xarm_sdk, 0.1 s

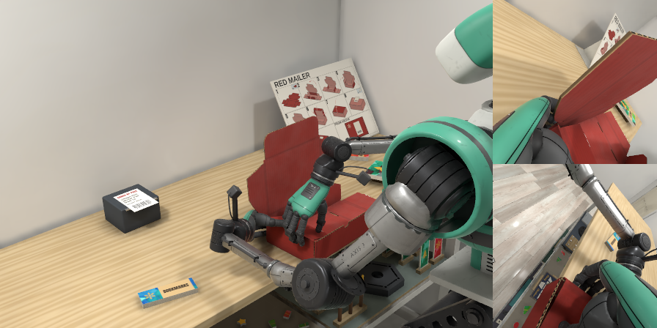R 426 89 886, 11 -11 -99, 0 99 -11, 51, tips 15 15 124, 21 80 125, 4 81 125, -12 81 121, -28 82 109. L 524 83 883, -41 -89 -21, -90 35 25, 81, tips 18 2 124, 21 -93 125, 4 -94 125, -12 -94 121, -27 -89 109. Base. Camera -409 977 1644, 70 -58 -42, -65 -76 -3
right.set_servo_cartesian([425.8, 88.9, 886.5, -173.5, 6.1, -179.2])
right.set_gripper_position(447)
right.move_thumb(15.1, 15.0, 124.0)
right.move_index(20.7, 79.7, 125.3)
right.move_middle(4.0, 81.4, 125.0)
right.move_ring(-12.2, 80.6, 121.5)
right.move_little(-27.6, 81.5, 109.1)
left.set_servo_cartesian([523.6, 82.6, 882.9, 129.6, -71.0, -62.6])
left.set_gripper_position(720)
left.move_thumb(18.3, 2.4, 124.2)
left.move_index(20.9, -93.4, 125.4)
left.move_middle(4.2, -94.4, 124.8)
left.move_ring(-12.4, -94.2, 121.2)
left.move_little(-27.5, -89.1, 109.0)
base.move(0.0, 0.0, 0.0)

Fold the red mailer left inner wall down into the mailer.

right.set_servo_cartesian([426.0, 89.5, 870.1, -175.5, 6.1, -179.4])
right.set_gripper_position(404)
right.move_thumb(15.1, 18.0, 124.0)
right.move_index(21.7, 79.7, 125.3)
right.move_middle(4.0, 76.4, 125.0)
right.move_ring(-12.2, 75.6, 121.5)
right.move_little(-27.6, 75.5, 109.1)
left.set_servo_cartesian([524.8, 82.6, 887.5, 129.7, -71.0, -62.6])
left.set_gripper_position(691)
left.move_thumb(15.5, 0.1, 124.8)
left.move_index(20.9, -92.2, 125.7)
left.move_middle(4.1, -93.0, 124.9)
left.move_ring(-12.4, -93.8, 121.3)
left.move_little(-27.5, -88.9, 109.0)
